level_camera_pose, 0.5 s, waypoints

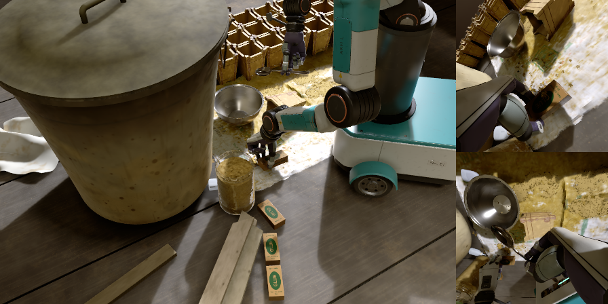R 149 979 1298, -24 30 -93, 16 95 27, 0, tips 15 41 121, 24 54 121, 6 55 123, -8 29 64, -17 31 56. L 70 1150 1046, 1 95 -32, 45 -29 -84, 36, tips 15 -19 122, 24 -71 123, 6 -71 122, -8 -28 65, -16 -31 57. Camera 1204, -3 72 69, 100 4 0
R537745574476530407516595527000t500500500i500500500m500500500r500500500l500500500 L517787512501595468545471416036t500500500i500500500m500500500r500500500l500500500

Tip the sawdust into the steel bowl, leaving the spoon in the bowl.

Rt503510496i498495499m499495498r500500499l500500501 L523790511505597475573479435022t501490498i499508499m500504499r500500498l501500501
